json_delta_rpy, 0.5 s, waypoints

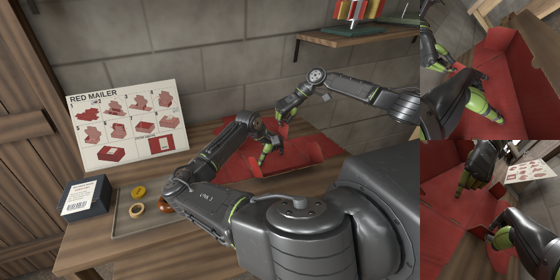R 601 -119 898, 14 0 -99, 5 100 1, 0, tips 16 40 122, 17 52 123, 7 44 66, -9 40 59, -21 40 53. L 467 6 853, 1 -1 -100, -26 97 -1, 68, tips 15 11 124, 15 -102 125, 7 -43 74, -10 -40 66, -21 -39 60. Base. Camera -64 351 1379, 80 -17 -57, -26 -96 -8

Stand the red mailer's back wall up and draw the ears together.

{"right": {"position": {"x": 1.5, "y": -0.3, "z": -1.0}, "rotation": {"roll": 0.0, "pitch": 0.1, "yaw": 0.0}, "thumb": {"thumb_x": 1.7, "thumb_y": 16.0, "thumb_z": -5.9}, "index": {"index_x": 3.5, "index_y": -16.1, "index_z": -6.2}, "middle": {"middle_x": 0.0, "middle_y": 1.0, "middle_z": -3.4}, "ring": {"ring_x": -0.9, "ring_y": 1.7, "ring_z": -2.6}, "little": {"little_x": 0.0, "little_y": 1.0, "little_z": -2.0}}, "left": {"position": {"x": -1.4, "y": 2.4, "z": -16.8}, "rotation": {"roll": 1.1, "pitch": 0.8, "yaw": 0.0}, "grip": 0.56, "thumb": {"thumb_x": 0.8, "thumb_y": -14.4, "thumb_z": 3.7}, "index": {"index_x": 0.8, "index_y": 12.7, "index_z": 2.9}, "middle": {"middle_x": 0.0, "middle_y": 0.2, "middle_z": 0.0}, "ring": {"ring_x": -0.2, "ring_y": -0.2, "ring_z": 0.1}, "little": {"little_x": 0.3, "little_y": 0.0, "little_z": 0.0}}}
